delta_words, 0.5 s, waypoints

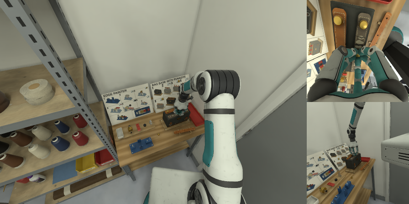R 207 784 589, 0 100 0, -40 0 -92, 11, tips 0 -13 146, 12 -4 144, 8 11 145, -8 11 145, -13 -4 145. Base. Camera 953, 0 75 67, 100 0 0

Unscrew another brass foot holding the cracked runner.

R left 1 down 1 ccw 8 close 11t500501500i498500499m499498499r502498499l502501500 B500500500
